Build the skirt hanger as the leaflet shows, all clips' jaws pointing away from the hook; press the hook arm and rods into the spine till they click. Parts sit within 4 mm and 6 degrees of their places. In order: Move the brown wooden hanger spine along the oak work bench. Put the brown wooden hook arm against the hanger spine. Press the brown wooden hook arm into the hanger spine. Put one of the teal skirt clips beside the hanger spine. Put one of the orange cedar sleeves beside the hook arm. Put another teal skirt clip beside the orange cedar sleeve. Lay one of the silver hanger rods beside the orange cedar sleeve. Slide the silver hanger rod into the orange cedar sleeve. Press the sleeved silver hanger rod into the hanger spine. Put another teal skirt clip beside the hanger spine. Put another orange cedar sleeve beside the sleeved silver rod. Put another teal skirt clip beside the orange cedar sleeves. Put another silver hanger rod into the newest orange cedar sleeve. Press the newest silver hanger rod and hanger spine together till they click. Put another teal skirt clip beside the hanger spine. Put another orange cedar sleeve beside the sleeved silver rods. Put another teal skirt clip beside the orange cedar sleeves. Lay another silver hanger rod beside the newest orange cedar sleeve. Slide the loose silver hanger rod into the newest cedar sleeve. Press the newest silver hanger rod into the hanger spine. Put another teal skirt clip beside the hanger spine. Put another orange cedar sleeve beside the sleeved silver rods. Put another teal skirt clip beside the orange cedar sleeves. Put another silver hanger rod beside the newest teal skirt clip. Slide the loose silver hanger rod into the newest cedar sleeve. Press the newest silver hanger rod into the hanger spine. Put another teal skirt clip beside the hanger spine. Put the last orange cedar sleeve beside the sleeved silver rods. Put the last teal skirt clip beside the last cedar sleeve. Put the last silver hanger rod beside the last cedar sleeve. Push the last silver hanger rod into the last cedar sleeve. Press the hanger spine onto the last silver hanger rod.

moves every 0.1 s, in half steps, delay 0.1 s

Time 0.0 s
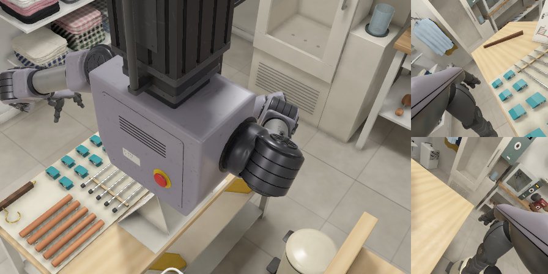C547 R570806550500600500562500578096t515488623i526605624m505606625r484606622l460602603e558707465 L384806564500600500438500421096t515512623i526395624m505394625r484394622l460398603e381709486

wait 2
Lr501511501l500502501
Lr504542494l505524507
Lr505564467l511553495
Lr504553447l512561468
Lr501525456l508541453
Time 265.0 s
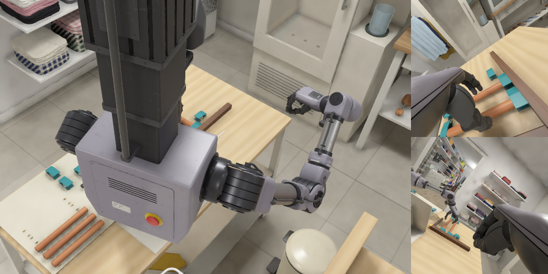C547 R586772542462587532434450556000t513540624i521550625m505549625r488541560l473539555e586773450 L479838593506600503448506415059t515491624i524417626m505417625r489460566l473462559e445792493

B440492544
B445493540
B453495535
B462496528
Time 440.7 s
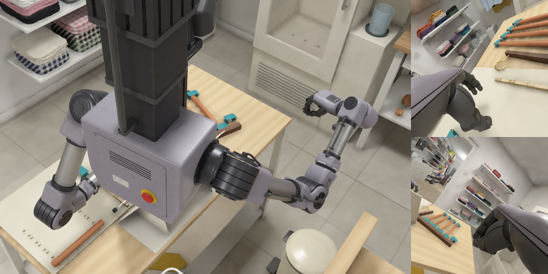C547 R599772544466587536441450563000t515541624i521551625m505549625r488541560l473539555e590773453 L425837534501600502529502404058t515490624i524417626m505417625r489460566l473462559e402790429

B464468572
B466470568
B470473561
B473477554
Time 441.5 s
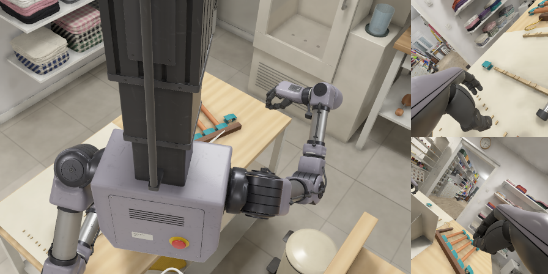C547 R570772548456587523424450541000t515541624i521551625m505549625r488541560l473539555e590773459 L408838483500600502558502418058t515490624i524417626m505417625r489460566l473462559e418790380

hold
hold
hold
hold
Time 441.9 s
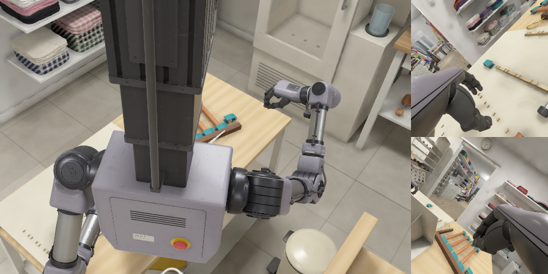C547 R569772549456587523424450541000t515541624i521551625m505549625r488541560l473539555e590773459 L407838483500600502558502419058t515490624i524417626m505417625r489460566l473462559e418790379

hold
hold
L501500458500490500500t500497500i500502500m500502500
L500500415498478500500t500494500i500505500m500506500
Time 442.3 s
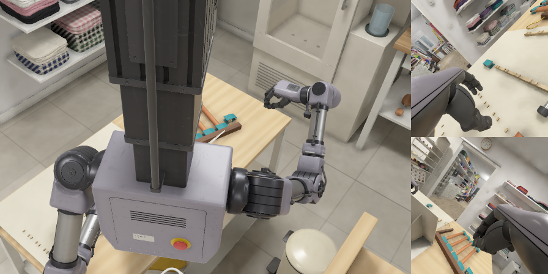C547 R569772549456587523424450541000t515541624i521551625m505549625r488541560l473539555e590773459 L407837482500600503559502419058t515490624i524417626m505417625r489460566l473462559e418790379

L499502399498474500500t500491500i499508500m500509500
L499504403498474500500t500489500i499510500m500511500
L500512411498476500500t500493500m500504500
L501520424498480500500i500502499m500502499r500500499
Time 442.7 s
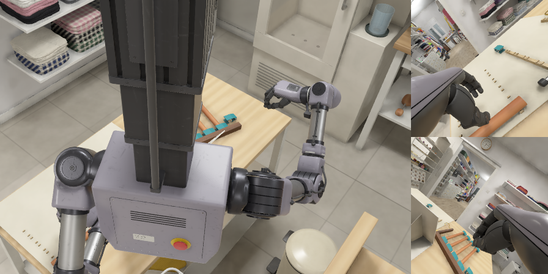C547 R569772549456587523424450541000t515541624i521551625m505549625r488541560l473539555e590773459 L407838460500600501574501432038t515480624i523426626m505427625r489460566l473462559e429779364

L499516454t500502500i500502500m500501500r500500501
L500506486t500499500i500504500m500505500
Lt500497500r500500501
Lt500496500i500501500m500501500r500500499
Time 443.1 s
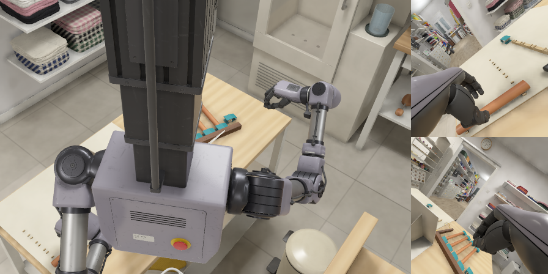C547 R569772549456587523424450541000t515541624i521551625m505549625r488541560l473539555e590773459 L408841452500600500578501437034t515479624i523430626m505430625r489460566l473462559e433772357

Lt500499500i500501500m500501500r500500499
hold
Lt500497499i500503499m500503499
Lt500499500i500501500m500501500
L500504500t500498500i500501500m500501500
L498522500500498500500t501495499i500502499m500502499r500500498l500500498
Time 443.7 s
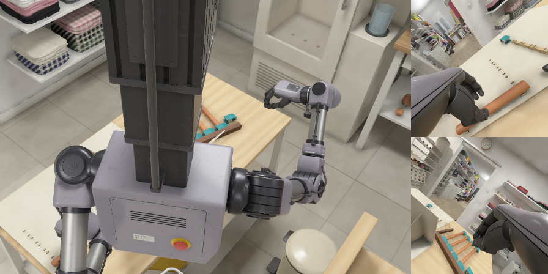C547 R569772549456587523424450541000t515541624i521551625m505549625r488541560l473539555e590773459 L408841452500600500578500437027t515475624i522433625m505433625r489460566l473462559e433772357

L498540500t500500501i500499500m500499500r500500501l500500501
L500548500t500501500r500500501l500500501
L502544500l500500501
L500526500t500501500
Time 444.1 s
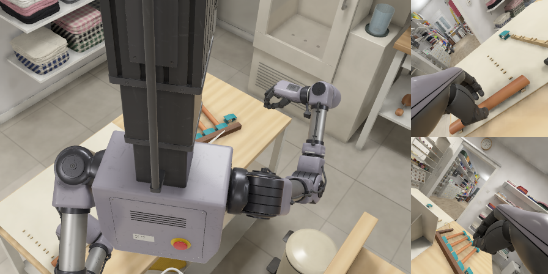C547 R569772549456587523424450541000t515541624i521551625m505549625r488541560l473539555e590773459 L407848452500600500579500438026t515474624i522432625m505432625r489460566l473463559e431774359

hold
hold
hold
hold
hold
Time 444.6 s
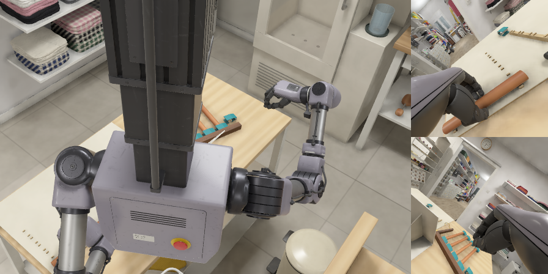C547 R569772549456587523424450541000t515541624i521551625m505549625r488541560l473539555e590773459 L407851452500600500579500438028t515475624i522432625m505432625r489460566l473463559e430775360

Lt500497500i500503500m500503500
Lt500495500i500505500m500504500
Lm500504500
Lt500496500i500504500m500504500
Lt501492498i500503499m500503499r500500499
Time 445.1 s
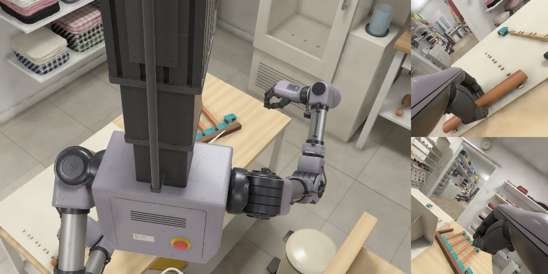C547 R569772549456587523424450541000t515541624i521551625m505549625r488541560l473539555e590773459 L407851452500600500579500438021t515472625i522436625m505435625r489460566l473463559e430775360

Lt502481494i499509497m500508497r500500497l500500498
Lt503473489i499512495m500511494
Lt502476491i499511496m500510495r500500497l500500497
L500484500i499512497m500511496r500500497
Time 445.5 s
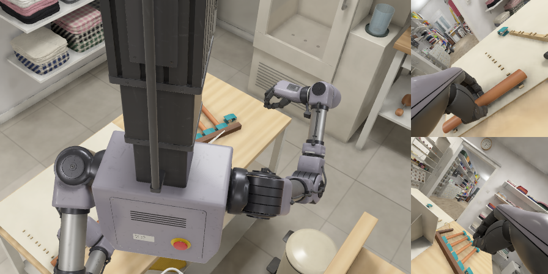C547 R569772549456587523424450541000t515541624i521551625m505549625r488541560l473539555e590773459 L407851452500600500579500438017t515469624i522436625m505436624r489460563l473462558e430775360

L500456500i499513496m500512496l500500498
L499440512500502500500r500500497l500500498
L498442536498508500500t503479493i499512496m500511496r500500497l500500498
L495456566500516500500t503481494i499511497m500510496l500500498
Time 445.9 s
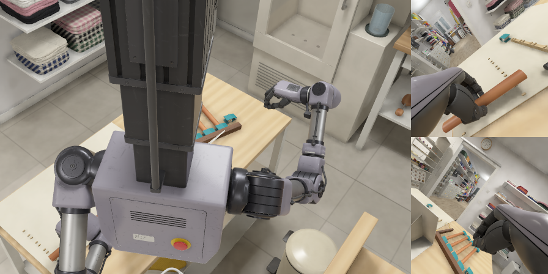C547 R569772548456587523424450541000t515541624i521551625m505549625r488541560l473539555e590773459 L407842454500600500578500437017t515469624i522437625m505436625r489460560l473462555e432773359

L492480584500522500500t502482494i499510497m500509496r500499497l500499498
L491494594500524500500t502483495i499509498m500508497l500499498
L491498598500524500500t502484495i499508497m500507497l500499498
L493498598500524500500t502485496i499508498r500499499
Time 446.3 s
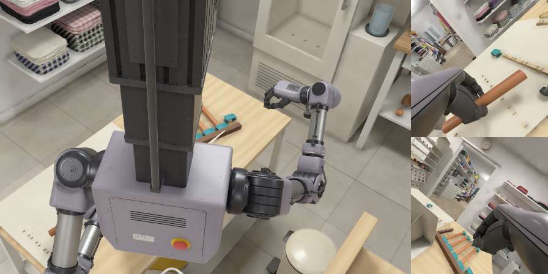C547 R569772549456587523424450541000t515541624i521551625m505549625r488541560l473539555e590773459 L406838472500600500566500425018t515470624i522437625m505437625r488459557l473462553e421783370

L493500594500522500500t502486496i499507498m500506498r500498499l500499499
L493500596500524500500
L491498594500524500500l500499499
L491498596500524500500t501487496l500499499
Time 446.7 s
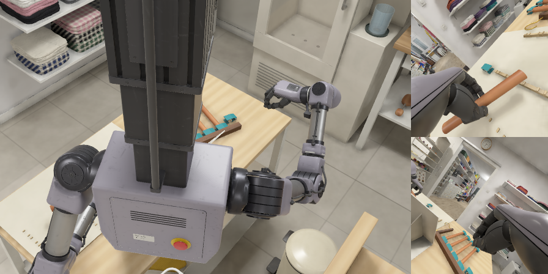C547 R569772549456587523424450541000t515541624i521551625m505549625r488541560l473539555e590773459 L404838493500600500551499414018t515470624i522437625m505437625r488457556l472461551e408793389

L493498596502524500500
L494498574502518500500
L496498532
hold
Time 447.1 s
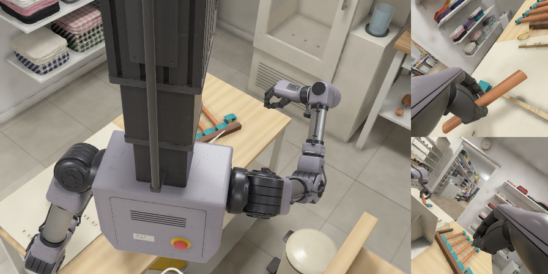C547 R569772549456587523424450541000t515541624i521551625m505549625r488541560l473539555e590773459 L402837511500600500538500408018t515470624i522437625m505437625r488457556l472460551e401797407

Lt501486496
hold
hold
B500500499
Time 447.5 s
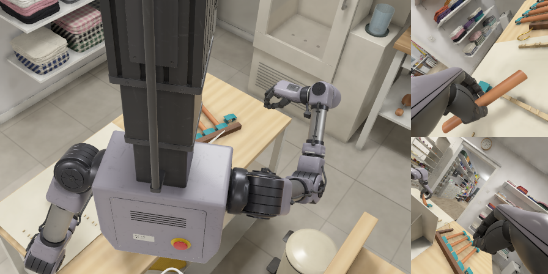C547 R569772549456587523424450541000t515541624i521551625m505549625r488541560l473539555e590773459 L402838511500600500538500408018t515470624i522437625m505437625r488457556l472460551e401797407

B502503494
B505507486
B508511475
B510516464
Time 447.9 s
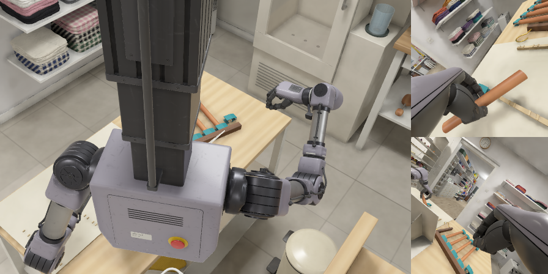C547 R572772548456587525425450543000t515541624i521551625m505549625r488541560l473539555e590773458 L403838515500600500535500406018t515470624i522437625m505437625r488457556l472460551e400797410

B513520455
B516524448
B519527440
B521529433
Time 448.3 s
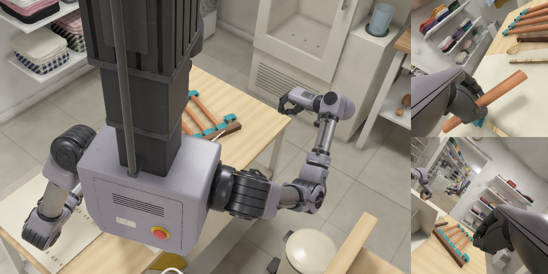C547 R583772541460587531432450553000t515541624i521551625m505549625r488541560l473539555e588773451 L412838534500600500521500402018t515470624i522437625m505437625r488457556l472460551e394797429

B522531427
B523533424
L500500500 B525534422
B525534421
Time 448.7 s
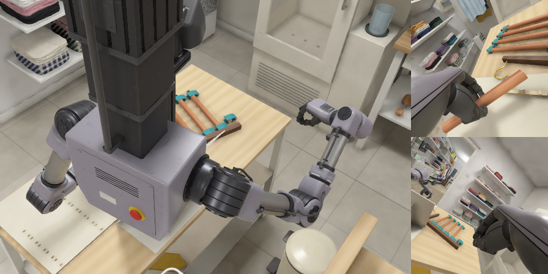C547 R598772529468587539446450567000t515541624i521551625m505549625r488541560l473539555e583773440 L430838560500600500499500400018t515470624i522437625m505437625r488457556l472460551e389797460

B525534422
B524533424
B522531429
B521529432
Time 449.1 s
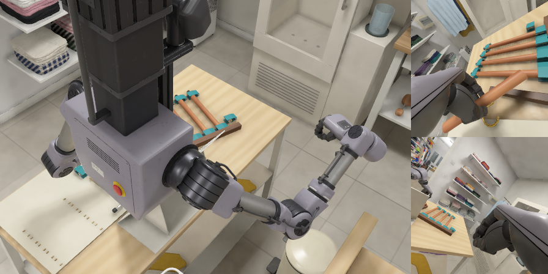C547 R611772513478586545463450578000t515541624i521551625m505549625r488541560l473539555e575773429 L454838582500600500476500403018t515470624i522437625m505437625r488457556l472460551e391797495

B518526440
B516523447
B514520455
B511516465
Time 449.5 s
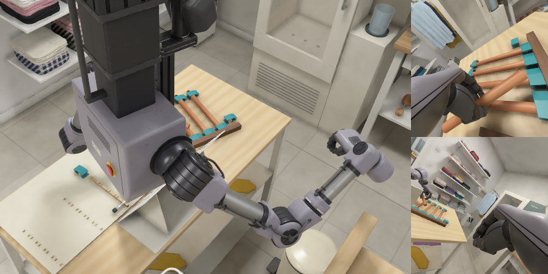C547 R618772499487586548478450584000t515541624i521551625m505549625r488541560l473539555e567773423 L476838595500600500459500409018t515470624i522437625m505437625r488457556l472460551e399797522

B507511475
B504506485
hold
hold
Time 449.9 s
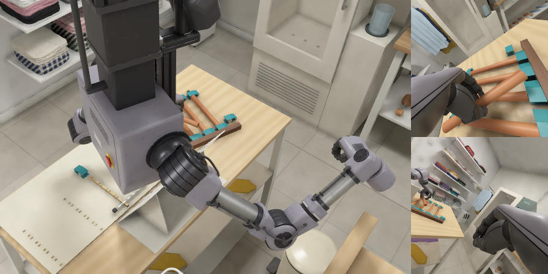C547 R620772493490587549483450585000t515541624i521551625m505549625r488541560l473539555e564773420 L485838599500600500453500412018t515470624i522437625m505437625r488457556l472460551e404797533

hold
hold
hold
L532500533500512500500
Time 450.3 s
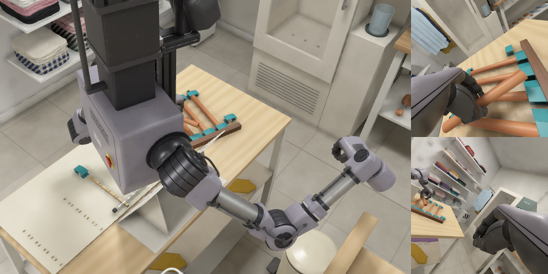C547 R620772493490587549483450585000t515541624i521551625m505549625r488541560l473539555e564773420 L485838598500600500453500412018t515470624i522437625m505437625r488457556l472460551e404797533

L565500565500524500500
L581496580500526500500
L577498576500526500500
L574500573500528500500
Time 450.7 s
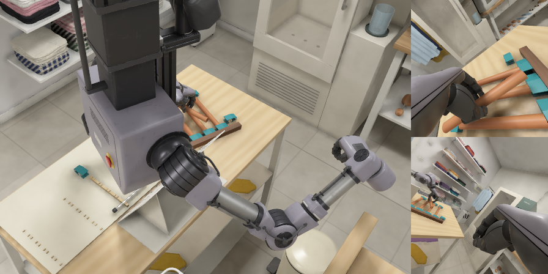C547 R620772493490587549483450585000t515541624i521551625m505549625r488541560l473539555e564773420 L498838612500600500439500421018t515470624i522437625m505436625r488457556l472460550e414798544

L572498575501528499500
L575498575501526499500
L575500575500526500500
L574508573500526500500t503486496
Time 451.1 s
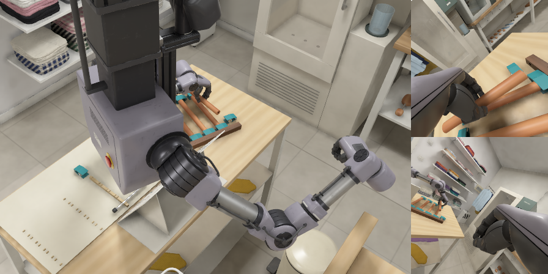C547 R620772493490587549483450585000t515541624i521551625m505549625r488541560l473539555e564773420 L514838629500600499424499435018t515470624i522437625m505436625r488457556l472460550e433796558

L567520566501524499500
L543548542501516499500
L518568516
L503552500
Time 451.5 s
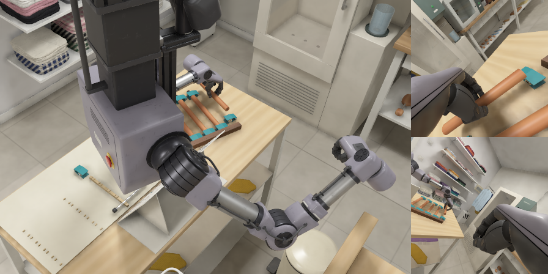C547 R620772493490587549483450585000t515541624i521551625m505549625r488541560l473539555e564773420 L526845641500600499415500447018t516470624i522437625m505437625r488457556l472460550e453790567

hold
hold
hold
Lt500486496
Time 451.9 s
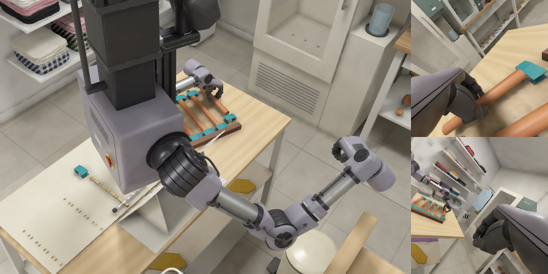C547 R620772493490587549483450585000t515541624i521551625m505549625r488541560l473539555e564773420 L526849641500600500415500447018t516470624i522437625m505437625r488457556l472460550e455790567

hold
hold
L500512500500504500500
L501522499500506500500
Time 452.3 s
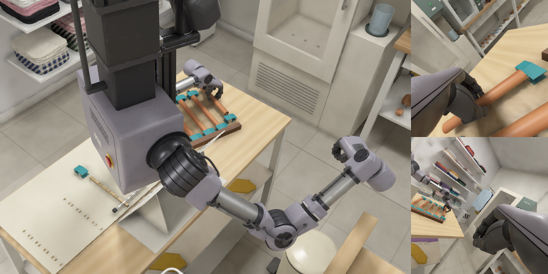C547 R620772493490587549483450585000t515541624i521551625m505549625r488541560l473539555e564773420 L526851641500600500415500448018t515470624i522437625m505437625r488457556l472460550e456790567

L506518492500504500500
L510512485
L512508478
L515502475
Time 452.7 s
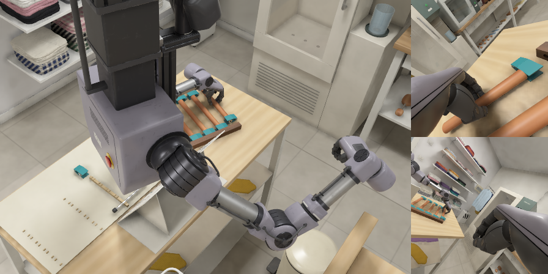C547 R620772493490587549483450585000t515541624i521551625m505549625r488541560l473539555e564773420 L528853639500600500414500449018t515470624i522437625m505437625r488457556l472460550e457790566

L515502475
L513504479
L509502486
hold
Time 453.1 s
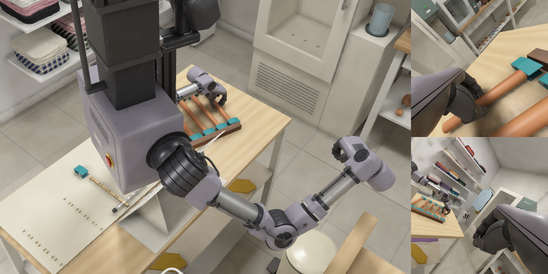C547 R620772493490587549483450585000t515541624i521551625m505549625r488541560l473539555e564773420 L531853634500600500414500449018t515470624i522437625m505437625r488457556l472460550e458792562

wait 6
L500502500
L501502501
hold
hold
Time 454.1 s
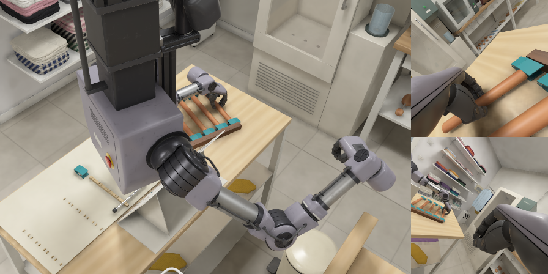C547 R620772493490587549483450585000t515541624i521551625m505549625r488541560l473539555e564773420 L531854634500600500414500449018t515470624i522437625m505437625r488457556l472460550e458792562

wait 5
L500500500500498500500
L499500499500496500500t502487497
hold
L500502500500498500500
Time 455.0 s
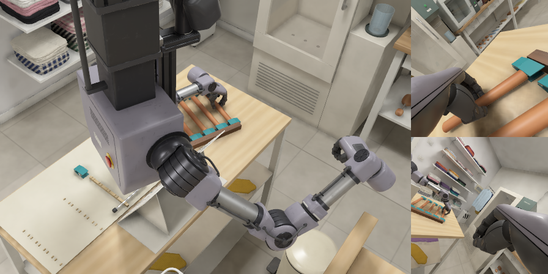C547 R620772493490587549483450585000t515541624i521551625m505549625r488541560l473539555e564773420 L531853634500600500415500448018t515470624i522437625m505437625r488457556l472460550e458792562

L500504500
Lt502488496i500506498m500505498
Li500505498
hold
Lt502486496i500506498
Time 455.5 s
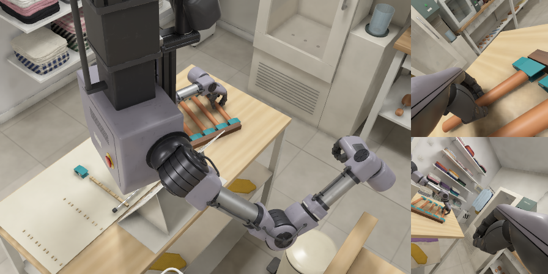C547 R620772493490587549483450585000t515541624i521551625m505549625r488541560l473539555e564773420 L531854634500600500415500447018t515470624i522437625m505437625r488457556l472460550e458792562

Lt503482495i499508498m500508497
Lt503480494i499509498
Li499510497m500509496
hold
Lt503481494i499509497m500508497
Lt502486496i500506498m500506498
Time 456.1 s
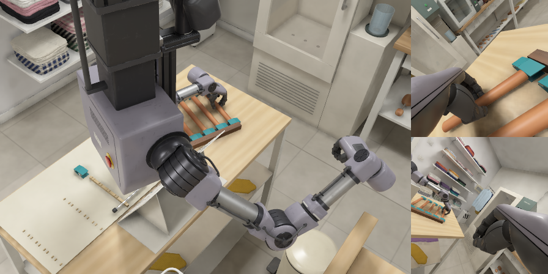C547 R620772493490587549483450585000t515541624i521551625m505549625r488541560l473539555e564773420 L531854634500600500415500447018t515470624i522438625m505437624r488457556l472460550e458792562

Lt501495499i500502500m500502500
Lt500501500i500499500m500499500
hold
Li500499500m500499500
Lt500501500i500499500m500499500
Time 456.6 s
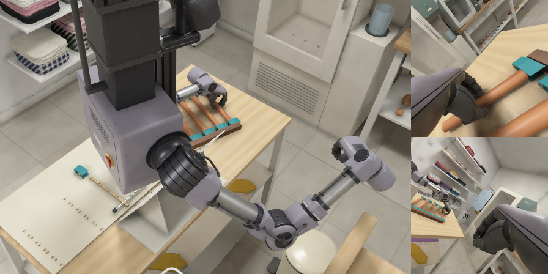C547 R620772493490587549483450585000t515541624i521551625m505549625r488541560l473539555e564773420 L531854634500600500415500447021t515472624i522436625m505436625r488457556l472460550e458792561

Lt500502500i500497500m500497500
Lt500503500
hold
Lt500501500i500498500r500502504l500502504
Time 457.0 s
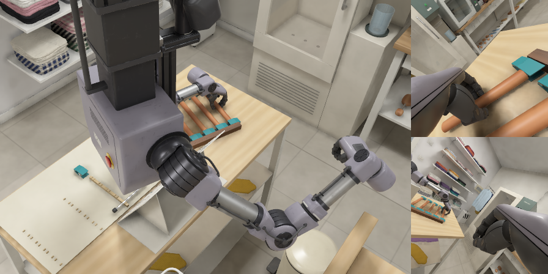C547 R620772493490587549483450585000t515541624i521551625m505549625r488541560l473539555e564773420 L531854634500600500415500447027t515475624i522433625m505433625r488457556l472460550e458792561

L500494500m500499500r500501505l500501504
L500468500r500501505l500501504
L496442499500498500500r500501506l500501505
L486428491500492500500
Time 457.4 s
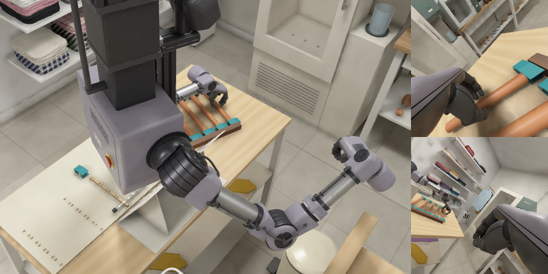C547 R620772493490587549483450585000t515541624i521551625m505549625r488541560l473539555e564773420 L531849633500600500415500447028t515475624i522432625m505432625r488458561l473461555e457793562

L472434480500482500500r500501504l500501504
L455460468500472500500
L443486461500466500500
L440500458500464500500r500500501
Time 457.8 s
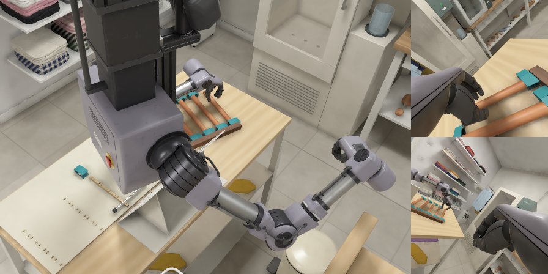C547 R620772493490587549483450585000t515541624i521551625m505549625r488541560l473539555e564773420 L524838628500600501425501434028t515475624i522432625m505432625r489460565l473462559e448796558

L441502457503464500500
L441502457501462501500
L440502458500462500500
L441502459500464500500
